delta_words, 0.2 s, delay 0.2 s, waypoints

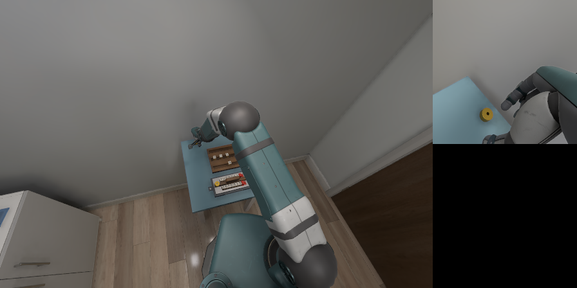R -109 813 564, -3 100 2, -43 -4 90, 26, tips 15 18 124, 15 76 125, 7 43 74. Base. Head 14 56. Camera 899, 0 83 56, 100 0 0

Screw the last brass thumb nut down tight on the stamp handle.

R left 18 down 49 away 45 tipaway 1 ccw 2 tipright 2 open 1t500500500i500500500m500501499 B500500500 E503500
